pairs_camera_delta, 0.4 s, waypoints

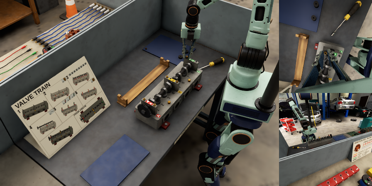R 263 -213 1555, 0 70 71, 99 8 -9, 16. Base. Camera 1140, 0 -70 -72

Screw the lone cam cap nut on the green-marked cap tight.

position x=+1 y=+0 z=+0 rotation rx=+0.0 ry=-19.4 rz=-19.5 | base forward=+0 left=+0 turn_left=+0.0
